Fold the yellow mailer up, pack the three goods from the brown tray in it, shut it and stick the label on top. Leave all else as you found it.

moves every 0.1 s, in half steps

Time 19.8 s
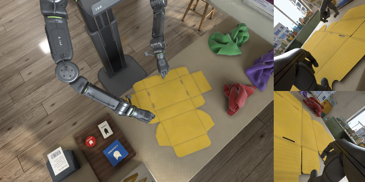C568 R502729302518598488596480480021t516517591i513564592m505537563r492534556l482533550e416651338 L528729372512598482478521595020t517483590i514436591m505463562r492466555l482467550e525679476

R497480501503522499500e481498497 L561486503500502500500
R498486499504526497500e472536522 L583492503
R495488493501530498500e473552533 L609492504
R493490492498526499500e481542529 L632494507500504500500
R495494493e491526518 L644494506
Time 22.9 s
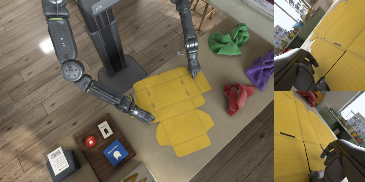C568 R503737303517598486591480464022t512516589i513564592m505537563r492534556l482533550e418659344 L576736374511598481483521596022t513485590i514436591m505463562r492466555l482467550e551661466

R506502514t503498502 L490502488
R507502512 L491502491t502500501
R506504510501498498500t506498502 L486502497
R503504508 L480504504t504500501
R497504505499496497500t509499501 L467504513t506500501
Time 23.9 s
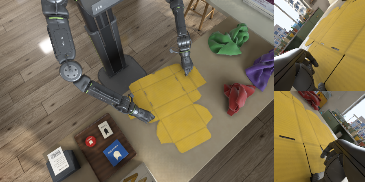C568 R502736304517598487593479470024t511514591i513564592m505537563r492534556l482533550e418655340 L564736379511598482482520596023t509486591i514436591m505463562r492466555l482467550e544667477

R490508502501490498500t511500500 L412506544497496501500t513499501
R489508499501490498500t512501500e545448477 L414506540497496501500
R490508497501492498500e543458485 L421508535t513498500
R492506498500492500500 L430508528497496501500
R496508500t510502499 L447508518t512497500
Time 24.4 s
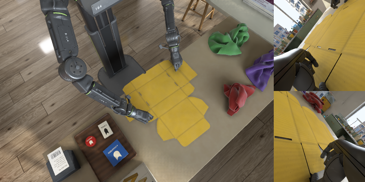C568 R500736303518598488595479477024t512513591i513564592m505537563r492534556l482533550e425644335 L550736387511598482481520596024t511487590i514436591m505463562r492466555l482467550e534672488

R498508504 L459508511t511497500
R500508504501498498500t509503499 L473506505t509496500
R501506503 L484506501
R499504497t509503499 L491504505
R497500492t509504499 L494500508t509496501
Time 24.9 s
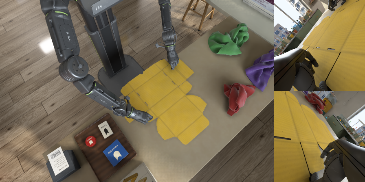C568 R499736303518598488596480480024t513513591i513564592m505537563r492534556l482533550e427642335 L545736390511598482480520596023t513486590i514436591m505463562r492466555l482467550e530673490

R497490488e498498499 L496490513t508496501
R497480488e489492495 L497478514t506500502i499497500
R496468498t504504499 L497462510t504507504i499491503
R495464515502502496500t500503499 L495452502501500498500t502516510i499486510
R493472541501502494500t494499500 L490460484503506499500t495517512i500489512
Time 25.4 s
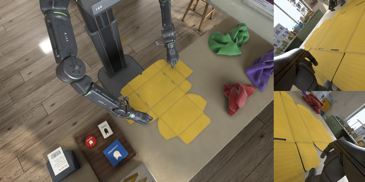C568 R499732301519598489596479480020t521518590i513564592m505537563r492534556l482533550e423640333 L544731392511598481480521596033t521491596i513427596m505463562r492466555l482467550e531671494

R490482562500500491500t493498501 L484472468504512500500t492510508
R484488574499500488500t494497501 L480484450506518501500t493503502i500497503
R475488592496498485500 L470490430510528503500t496500500
R468488611494500481500 L462490408512536503500
R467490626493500479500 L457490392513542504500
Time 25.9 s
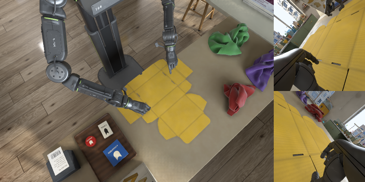C568 R497730317526596489594472480023t513515591i513564592m505537563r492534556l482533550e401658344 L540728381508599485493516599048t513501604i512419604m505463562r492466555l482467550e537670483

R465490634493502479500 L453488386516544503500
R466492639494502479500 L452488383516544503500
R466494642495502478500 L451488382516544503500
R467494644495500478500 L452488383513544504500
R469494645495500478500 L454488389513544504500
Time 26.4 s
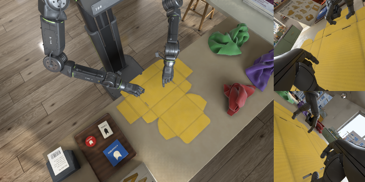C568 R491728341538591485590460481023t513515591i513564592m505537563r492534556l482533550e384674370 L531727360503600493520506598048t512502604i512419604m505463562r492466555l482467550e543667455

R469494645495500478500 L461488403512538503500
R472496640496500480500 L470490425508528502500
R476496622497500483500 L480492455504516500500
R481496598498500486500 L490496480502508501500
R489496564
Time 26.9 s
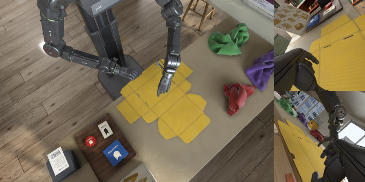C568 R485727368550585482583448482023t513515591i513564592m505537563r492534556l482533550e376678396 L524725344501600500540500591048t512502604i512419604m505463562r492466555l482467550e540663436

hold
hold
hold
hold
L498498504
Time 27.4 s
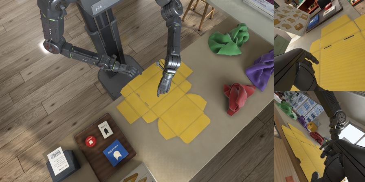C568 R484727372551584482582446482023t513515591i513564592m505537563r492534556l482533550e375677400 L524725343500600500541500591048t512502604i512419604m505463562r492466555l482467550e539663436

hold
hold
R501500503
hold
hold
R501500503
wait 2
L499502502
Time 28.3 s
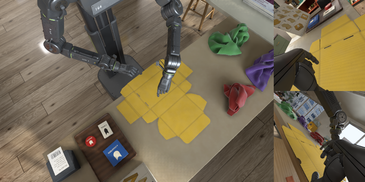C568 R485727372551584482582446482023t513515591i513564592m505537563r492534556l482533550e375678400 L524725344500600500541500591048t512502604i512419604m505463562r492466555l482467550e539663436

L500520504500498500500
R497504501 L500538504500494500500
R495528497500496500500 L499550506
R493554492500492500500 L499550506500494500500
R500564487 L498542504
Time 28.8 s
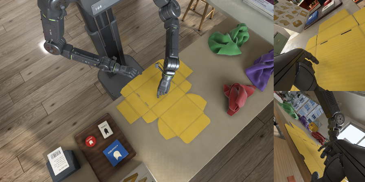C568 R484732372552584483582446484023t513515591i513564592m505537563r492534556l482533550e376678398 L524733344500600500538500592048t512502604i512419604m505463562r492466555l482467550e537665435

R508556479 L499534502
R520534472 L501522503
R528516465
R524492469
R517472479
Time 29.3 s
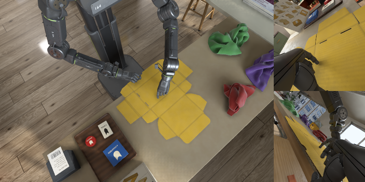C568 R488737367552584484583446485023t513515591i513564592m505537563r492534556l482533550e382680391 L524733344500600500538500593049t512503604i513420604m505463562r492466555l482467550e535665434

R511454486500500504500 Lt501498500
R515442483500500509500
R526436475503500517500
R536438462505500522500t499502499 Lt501498500
R546448451505500527500t498503498 Lt501498500
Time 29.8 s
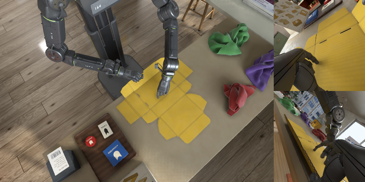C568 R490727363546587485586452484025t515513592i513564592m505537563r492534556l482533550e381678386 L524733344500600500538500593049t512503603i512419604m505463562r492466555l482467550e535665434

R552462443506500529500
R558480437505498531500t497504498
R559498433505498531500 Li501500501
R557516434505500527500 Lt502498500
R552530439503500521500
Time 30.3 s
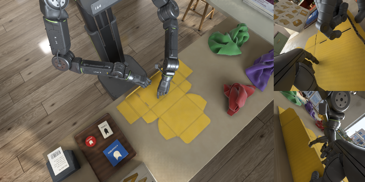C568 R501724351526596488594472483022t515515589i513564592m505537563r492534556l482533550e394677370 L524733344500600499538500593049t513502603i513419605m505463562r492466555l482467550e535665434

R540536450504500515500 Lt502497500
R530536461502500510500
R519526476t497502500
Li500501500
Rt496501501
